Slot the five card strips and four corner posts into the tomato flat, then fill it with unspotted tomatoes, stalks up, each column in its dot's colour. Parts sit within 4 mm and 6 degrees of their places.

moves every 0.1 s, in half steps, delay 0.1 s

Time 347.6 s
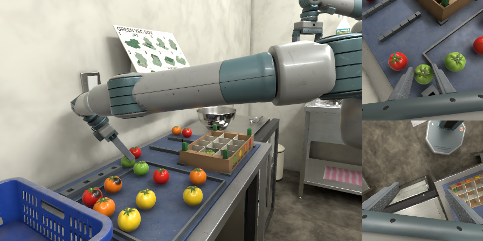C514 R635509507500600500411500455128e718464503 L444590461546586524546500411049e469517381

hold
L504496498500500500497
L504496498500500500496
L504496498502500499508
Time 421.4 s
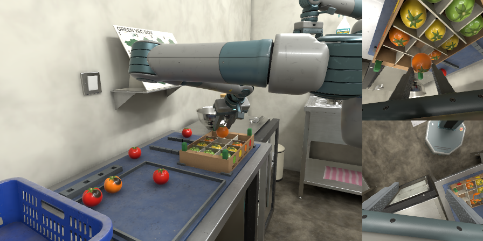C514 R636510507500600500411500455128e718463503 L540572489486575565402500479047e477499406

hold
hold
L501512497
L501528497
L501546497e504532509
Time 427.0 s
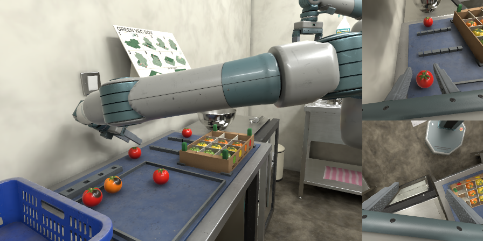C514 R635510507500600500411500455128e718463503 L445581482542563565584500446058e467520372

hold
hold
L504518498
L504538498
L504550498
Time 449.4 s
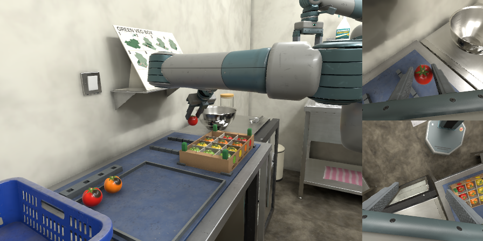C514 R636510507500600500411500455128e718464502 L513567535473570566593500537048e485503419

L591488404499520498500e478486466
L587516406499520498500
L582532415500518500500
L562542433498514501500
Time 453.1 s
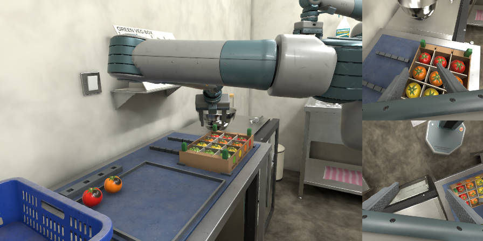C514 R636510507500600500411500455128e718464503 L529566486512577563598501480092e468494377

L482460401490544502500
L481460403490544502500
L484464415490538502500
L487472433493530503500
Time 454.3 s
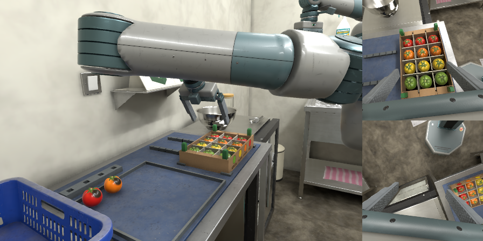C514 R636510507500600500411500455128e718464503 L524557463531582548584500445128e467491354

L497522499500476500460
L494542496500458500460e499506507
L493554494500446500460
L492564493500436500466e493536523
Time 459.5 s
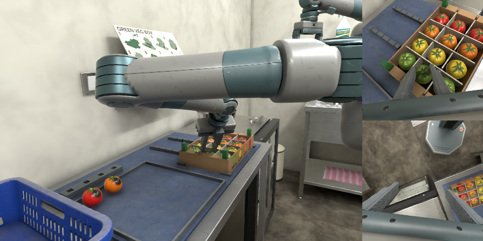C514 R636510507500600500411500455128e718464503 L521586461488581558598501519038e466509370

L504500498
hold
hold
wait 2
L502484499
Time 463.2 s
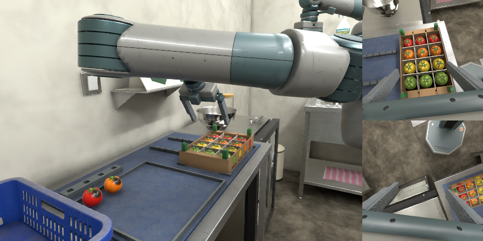C514 R636510507500600500411500455128e718464503 L524557463531582548584500446128e466492354

hold
hold
hold
hold
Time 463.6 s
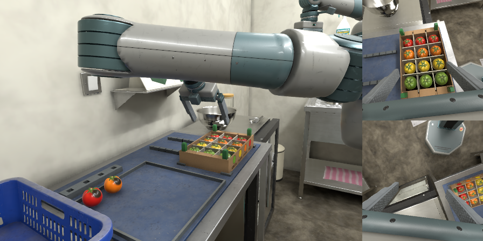C514 R636510507500600500411500455128e718464503 L524557463531582548584500446128e466492354

done
